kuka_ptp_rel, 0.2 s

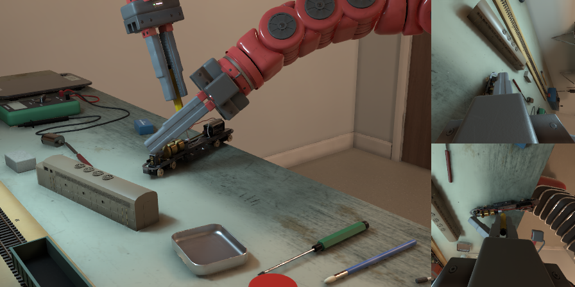R joints 56 34 -29 -10 27 -22 73, 583 -244 953, -11 26 -96, -99 -10 9, 10. L joints -30 9 -9 15 -46 -13 110, 654 -186 899, 79 -22 -57, 43 -45 78, 0. Torso joints 830. Camera 991 447 1140, -54 -78 -32, -82 58 -3

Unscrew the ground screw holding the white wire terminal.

R: PTP_REL {A1 0.80, A2 0.16, A3 -0.54, A4 -0.17, A5 0.72, A6 0.15, A7 -0.36}
R: GRIP(0.5)
